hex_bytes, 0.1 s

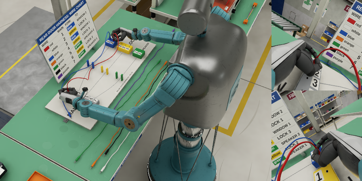R -159 1383 1582, -86 34 -39, -42 -2 91, 0, tips 19 38 104, 19 54 107, 7 44 64. L -381 1383 1177, -10 34 94, 99 2 10, 0, tips 19 -39 104, 19 -54 107, 7 -43 64. Base. Camera 1443, -1 77 64, 100 1 0

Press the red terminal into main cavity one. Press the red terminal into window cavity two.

800800800800800800FFF8008008008008008008008008008317EA7F2800800800FFF7F38678337E679A84D800800800800800800
